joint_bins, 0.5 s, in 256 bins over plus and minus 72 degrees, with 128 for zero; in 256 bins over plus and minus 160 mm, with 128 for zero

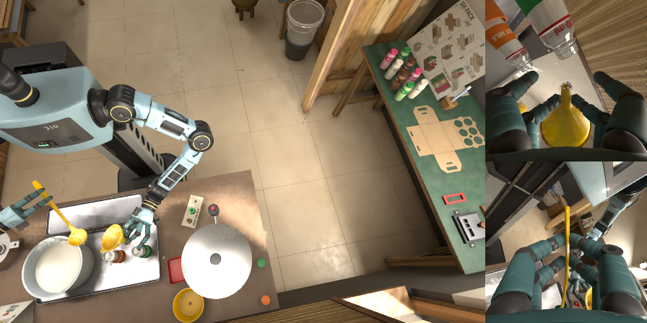R joints 94 70 -124 118 -18 72 99, 248 -122 292, -59 78 -20, 35 47 81, 0, tips 18 -6 129, 19 9 128, -19 8 129, -19 -6 129. L joints 20 54 -80 105 -102 -47 24, 443 108 159, 84 -54 8, 44 75 48, 72, tips 19 44 131, 19 -45 131, -19 -14 129, -19 14 129. Torso joints 763. Base. Camera 593 510 1192, -35 7 -93, 19 98 0

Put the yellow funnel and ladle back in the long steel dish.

121 127 126 139 49 123 91 0 128 128 128 128 128 128 128 128 128 128 128 128 127 138 125 134 98 140 59 165 128 128 128 128 128 128 128 128 128 128 128 128 128 128 128 128
